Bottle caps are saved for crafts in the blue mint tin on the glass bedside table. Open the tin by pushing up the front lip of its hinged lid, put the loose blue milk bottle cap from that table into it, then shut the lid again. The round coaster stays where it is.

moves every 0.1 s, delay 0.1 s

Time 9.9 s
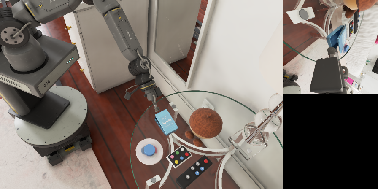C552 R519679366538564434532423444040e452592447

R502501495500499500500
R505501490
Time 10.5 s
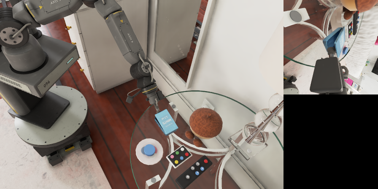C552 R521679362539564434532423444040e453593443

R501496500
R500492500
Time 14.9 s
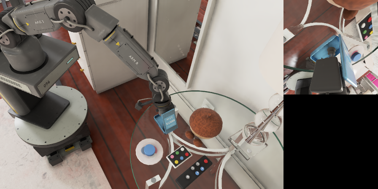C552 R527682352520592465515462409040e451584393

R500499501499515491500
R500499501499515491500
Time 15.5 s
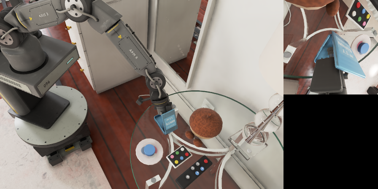C552 R527682353526586456475462411040e454584404

R499502500500513491500
R499505500500508494500
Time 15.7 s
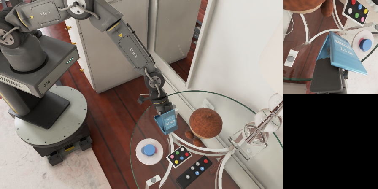C552 R527682353527584453463464414040e454584408

R500507500501503498500
R500506500505501503500
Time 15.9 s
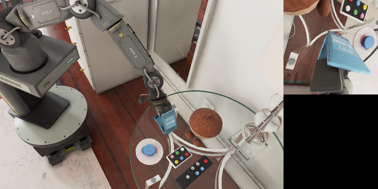C552 R526683353528583452457466416040e455585410

R500504500510500507500
R500503500513499508500
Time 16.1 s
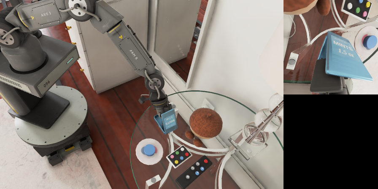C552 R526684353525586456458469415040e455586408

R500503500514499508500
R500503500514500508500
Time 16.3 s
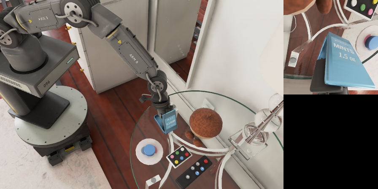C552 R526685353520592465460475412040e454586400

R500503500514500507500
R500503500514499507500
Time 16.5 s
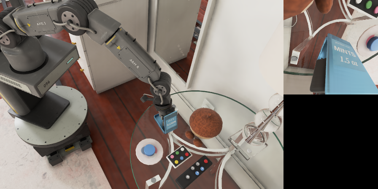C552 R526685353514596475461482410040e453588393

R500502499514499508500
R500502500514500508500
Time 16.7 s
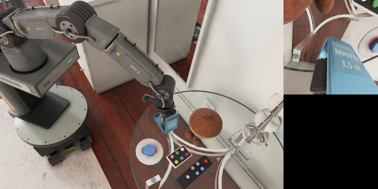C552 R526685353509599485462489408040e452591388

R500502500513500507500
R500502500508499504500
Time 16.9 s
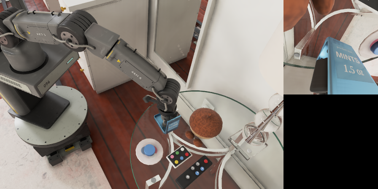C552 R527685353503600495462496408040e452596384

R499501500503499502500
R499500500
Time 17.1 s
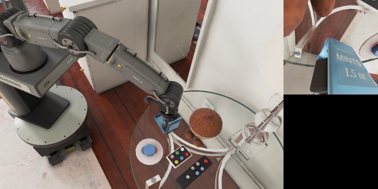C552 R527686353500600499463500407040e452600383

R500501499501500500500
hold
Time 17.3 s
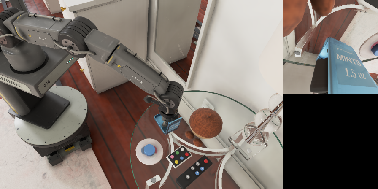C552 R526685353500600500463500407040e452601382

hold
R499493501
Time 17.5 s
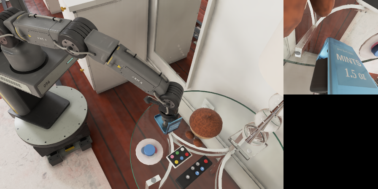C552 R526686353500600500462500407040e452601382

R498484502
R494471504500501500500
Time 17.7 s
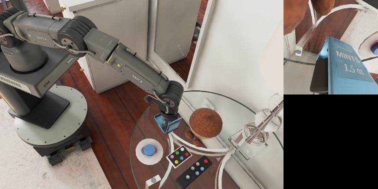C552 R526683353500600500463500407040e452600382

R487462503500502500500
R477468489500502500500
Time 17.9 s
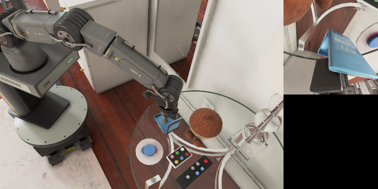C552 R524676354500600500461500408040e451594383

R471481473500502500500
R473491463500502500500
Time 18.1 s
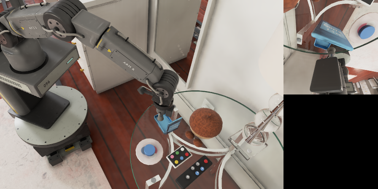C552 R519670350500600500460500408040e447585382

R478496458500502501500
R483501454500502501500
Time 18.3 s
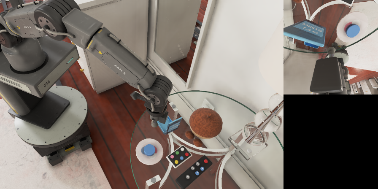C552 R513668341500600500459500409040e443581378

R488505455500502500500
R494507469500502500500
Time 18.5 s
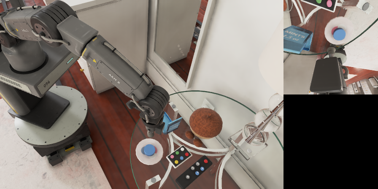C552 R510669331500600500457500410040e442583374

R498507485500502500500
R500505495
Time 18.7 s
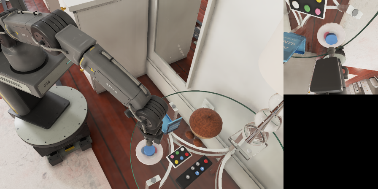C552 R509670325500600500456500410040e441588370

R500502498
R500501500
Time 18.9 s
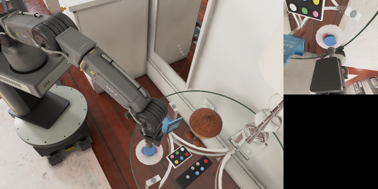C552 R509671324500600500455500411040e441589369

hold
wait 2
R502515501
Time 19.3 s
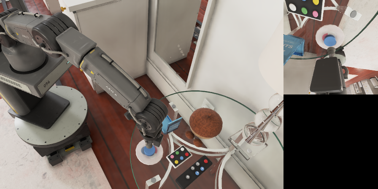C552 R509671324500600500455500411040e441590369

R503527501500500500460
R502524500
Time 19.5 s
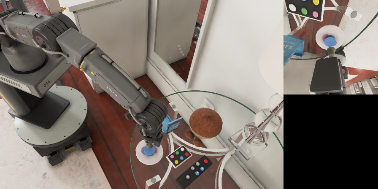C552 R509674324500600500455500411040e442591369

R500513500
R500506500
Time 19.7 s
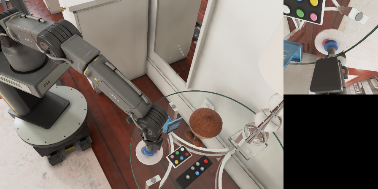C552 R510680324500600500455500411040e443595369

R501502500
hold
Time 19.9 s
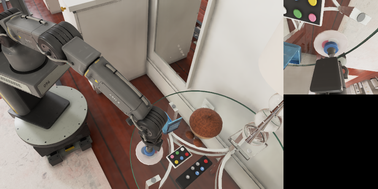C552 R510681325500600500455500411000e443596369

R500501500
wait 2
R500495500
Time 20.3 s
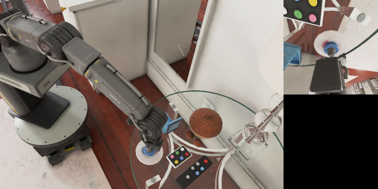C552 R510681325500600500455500411000e443596369

R501488502
R505479511
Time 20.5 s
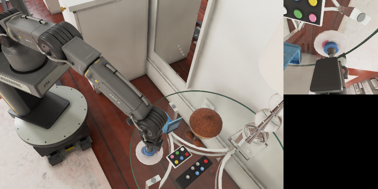C552 R510681325500600500455500411000e443596369

R510475522
R515479531500499500500
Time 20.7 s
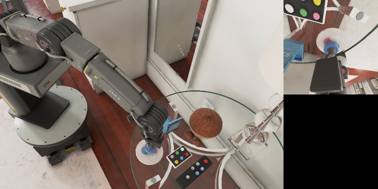C552 R511676327500600500455500411000e443592370

R518487537
R519493540500499501500
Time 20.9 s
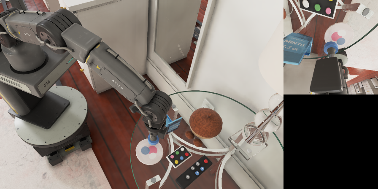C552 R514671333500600500456500410000e444588374

R519498540
R519505538501499500500
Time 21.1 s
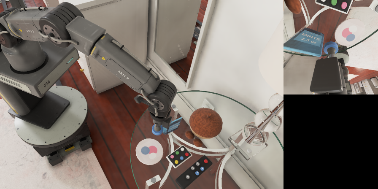C552 R518669342500600500456500410000e446586378

R517510534
R510512521500499499500
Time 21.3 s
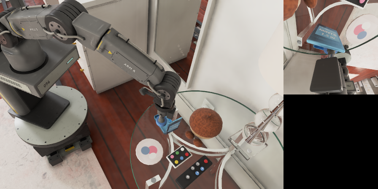C552 R522670351500600500457500410000e448587382

R504510507
R501506501500499500500
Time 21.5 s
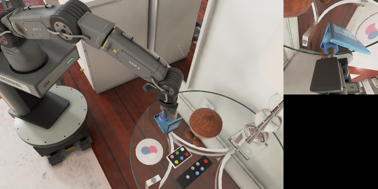C552 R524673356500600500458500409000e450588385

hold
hold
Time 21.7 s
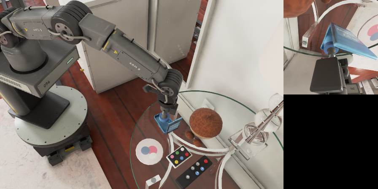C552 R525675357500600500458500409000e450589385

R500501499
hold
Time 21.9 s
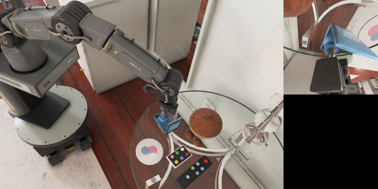C552 R525675357500600500458500409000e450589385

hold
hold
R499506500
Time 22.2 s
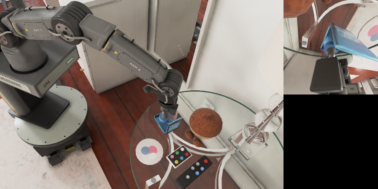C552 R525675356500600500458500409000e450590385

R498512500
R498513500
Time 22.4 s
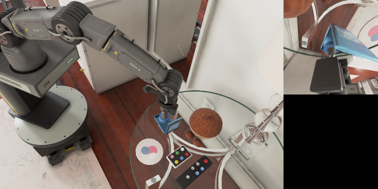C552 R525676356500600500458500409000e450590385

R499511500
R500509500
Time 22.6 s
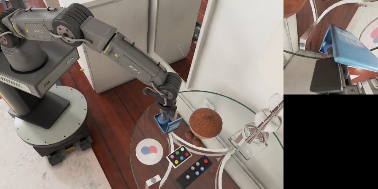C552 R524679356500600500458500409000e451591384

R501506500500500500530
hold
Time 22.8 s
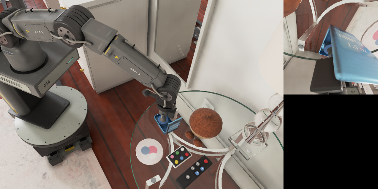C552 R524681356500600500458500409000e451593384

R500501500
hold
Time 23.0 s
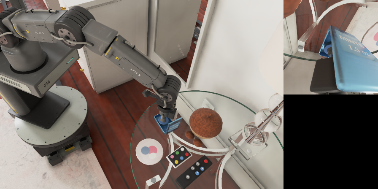C552 R524681356500600500458500409000e451593384

hold
hold
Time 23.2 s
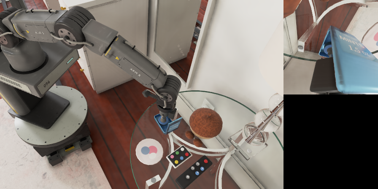C552 R524682356500600500458500409040e451593384

hold
hold
R500495500
